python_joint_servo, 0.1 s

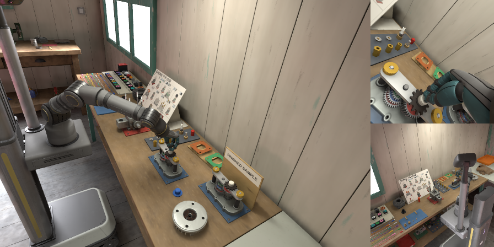R joints 67 47 24 59 14 53 -59, 468 -411 130, 0 0 -100, 100 -2 0, 0, tips 13 37 105, 20 43 106, 5 45 105. Torso joints 461. Base. Camera 70 -1084 726, 49 71 -51, 85 -53 8
arm.servo_j([1.174, 0.827, 0.425, 1.030, 0.237, 0.932, -1.025])
arm.gripper.move(0.000)
arm.move_thumb(0.013, 0.037, 0.105)
arm.move_index(0.020, 0.043, 0.106)
arm.move_middle(0.005, 0.045, 0.105)
torso.move(0.461)
base.move(0.000, 0.000, 0.000)

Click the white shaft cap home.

arm.servo_j([1.174, 0.837, 0.423, 1.037, 0.236, 0.919, -1.031])
arm.move_thumb(0.014, 0.042, 0.103)
arm.move_index(0.019, 0.041, 0.104)
arm.move_middle(0.005, 0.043, 0.105)
